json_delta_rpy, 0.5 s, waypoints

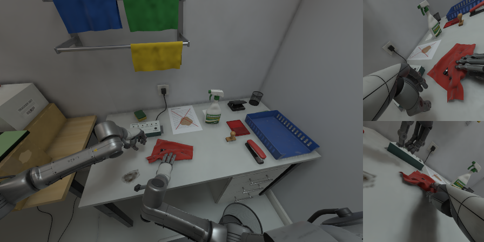R 474 6 706, 19 -7 -98, 91 -36 20, 40, tips 30 105 101, 29 155 104, 4 167 109, -19 157 105. L 614 121 816, 0 0 -100, -77 63 0, 30, tips 15 -27 134, 25 -73 135, 7 -74 135, -11 -74 131. Base. Head -11 43. Camera 135 -15 1412, 72 -15 -68, -20 -98 0

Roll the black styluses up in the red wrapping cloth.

{"right": {"position": {"x": -0.5, "y": 0.1, "z": -0.8}, "rotation": {"roll": 0.4, "pitch": 1.0, "yaw": 0.1}, "grip": 0.36, "thumb": {"thumb_x": -0.5, "thumb_y": 0.0, "thumb_z": 0.0}, "index": {"index_x": 0.1, "index_y": -1.1, "index_z": 1.4}, "middle": {"middle_x": 0.2, "middle_y": -4.6, "middle_z": 4.5}, "ring": {"ring_x": -0.5, "ring_y": -0.6, "ring_z": 0.5}}, "left": {"position": {"x": 0.4, "y": 0.0, "z": -0.2}, "grip": 0.27, "thumb": {"thumb_x": 0.0, "thumb_y": -2.0, "thumb_z": 0.0}, "index": {"index_x": -1.0, "index_y": 1.0, "index_z": 0.0}, "middle": {"middle_x": 0.0, "middle_y": 2.0, "middle_z": 0.0}, "ring": {"ring_x": 0.0, "ring_y": 2.0, "ring_z": 0.0}}}
